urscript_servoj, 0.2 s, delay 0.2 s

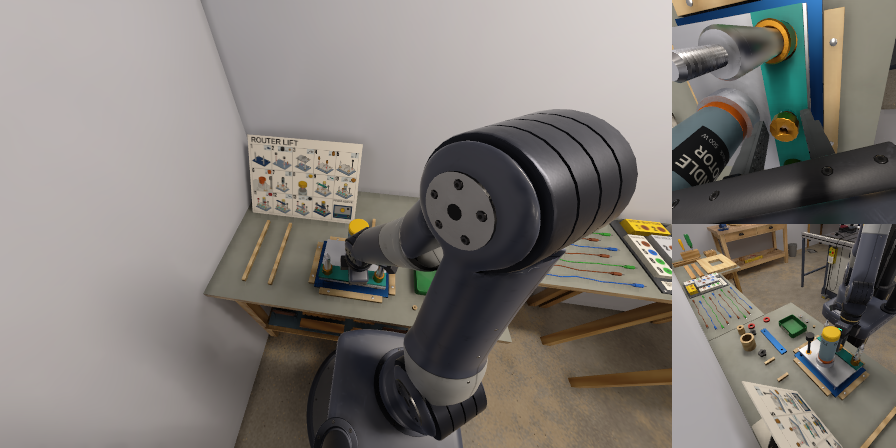R joints -33 22 126 -10 20 122, 330 158 74, 21 7 -97, -96 -16 -22, 38. Torso joints 528. Base. Head 9 52. Camera 15 165 707, 61 9 -79, 15 -99 0
servoj([-0.5698, 0.3847, 2.1918, -0.1664, 0.3502, 2.1226])
rq_move(166)
set_torso([0.528])
set_base([0.000, 0.000, 0.0000])
set_head([0.1504, 0.9073])

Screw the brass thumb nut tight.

servoj([-0.6003, 0.3956, 2.1650, -0.2526, 0.4140, 1.2806])
set_base([0.000, 0.000, -0.0001])
set_head([0.1483, 0.9061])
